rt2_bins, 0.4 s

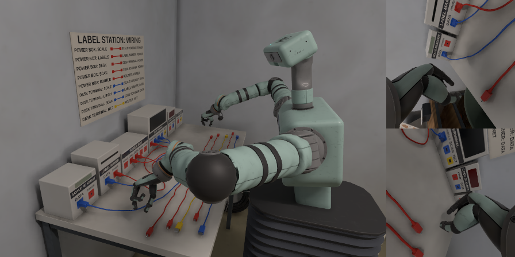R 502 -524 90, 0 -44 -90, 100 0 0, 12, tips 13 22 104, 13 57 106, 5 36 62. L 504 314 90, 0 43 -90, -100 1 0, 12, tips 13 -22 104, 13 -56 105, 5 -37 62. Base. Camera 191 875 574, 26 -91 -34, -96 -29 4

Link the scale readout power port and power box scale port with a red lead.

0 128 127 127 128 128 128 217 128 128 128 128 128 128 128 128 128 129 127 127 128 128 128 217 128 128 128 128 128 128 128 128 128 103 124 128
